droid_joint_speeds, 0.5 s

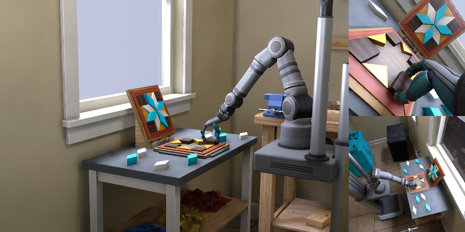R joints 40 21 29 128 12 -2 -29, 472 -58 44, 0 -2 -100, 100 1 0, 52, tips 13 7 104, 18 72 106, 3 72 105. Torso joints 514. Base. Camera -437 1891 527, 49 -86 -17, -87 -49 1

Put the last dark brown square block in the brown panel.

[0.05, 0.06, 0.02, 0.01, -0.04, -0.05, -0.01, 0.54, 0.000, 0.000, 0.000, 0.000, 0.000, 0.000, 0.000, 0.000, 0.000, 0.000, 0.000, 0.000, 0.000]
